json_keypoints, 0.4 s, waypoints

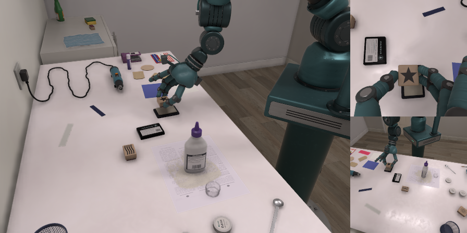R 470 301 67, 47 40 -79, 74 -67 10, 35, tips 0 -28 145, 35 96 135, 12 25 147, -12 25 146, -35 91 138. Camera 24 1003 543, 42 -72 -55, -87 -50 0
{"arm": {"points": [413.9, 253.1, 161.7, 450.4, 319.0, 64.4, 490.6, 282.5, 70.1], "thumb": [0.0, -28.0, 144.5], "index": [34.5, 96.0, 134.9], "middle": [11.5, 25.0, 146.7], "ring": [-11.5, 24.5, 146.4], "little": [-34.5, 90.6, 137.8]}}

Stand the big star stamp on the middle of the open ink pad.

{"arm": {"points": [417.1, 232.5, 130.1, 459.5, 292.8, 33.3, 488.8, 265.8, 37.7], "thumb": [0.0, -23.8, 143.8], "index": [34.5, 96.4, 134.5], "middle": [11.5, 21.2, 146.0], "ring": [-11.5, 22.4, 145.8], "little": [-34.5, 90.7, 137.7]}}
